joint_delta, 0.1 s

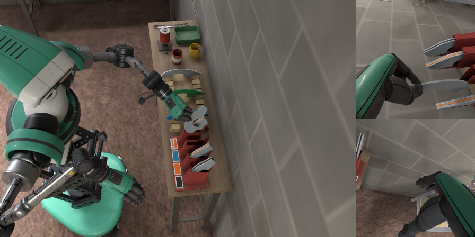R joints 32 108 9 126 99 -84 48, 368 -332 1248, 0 0 -100, 98 -21 0, 96, tips 15 -12 123, 21 106 124, 4 106 125, -13 107 122, -28 104 102. L joints 61 33 -47 111 42 -64 -25, 575 37 1124, 71 11 -70, -29 95 -14, 0, tips 15 -38 124, 16 -52 126, 7 -45 63, -10 -43 56, -22 -41 51. Torso joints 303. Base. Camera 524 -739 2384, 0 52 -85, 100 5 4

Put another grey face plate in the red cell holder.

R501500500500501500500500 L525468477421546525418500t502491497i502510497m500500500r500500500l500500500 B500500500
